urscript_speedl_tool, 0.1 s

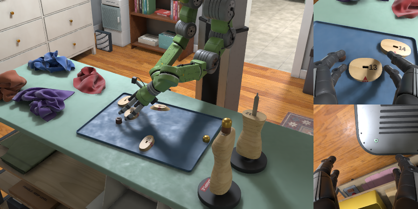R -7 1180 1847, 0 100 0, 51 0 -86, 126, tips 18 -74 147, 18 74 147, -18 74 147, -18 -74 147. L -126 812 1295, -67 71 21, 30 0 95, 91, tips 18 54 146, 18 -53 147, -18 -53 147, -18 53 146. Base. Camera 1627, -1 52 85, 100 1 0

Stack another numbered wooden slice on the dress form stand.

speedl(in_tool([0.000, 0.000, 0.000, 0.00, 0.00, 0.00]), a=5) # right
rq_move(0) # right
set_thumb([0.000, 0.000, 0.000]) # right
set_index([0.000, 0.000, 0.000]) # right
set_middle([0.000, 0.000, 0.000]) # right
set_ring([0.000, 0.000, 0.000]) # right
speedl(in_tool([-0.005, 0.001, 0.005, -0.03, 0.03, -0.02]), a=5) # left
rq_move(67) # left
set_thumb([0.000, 0.000, 0.000]) # left
set_index([0.000, 0.000, 0.000]) # left
set_middle([0.000, 0.000, 0.000]) # left
set_ring([0.000, 0.000, 0.000]) # left
set_base([0.000, 0.000, 0.00])
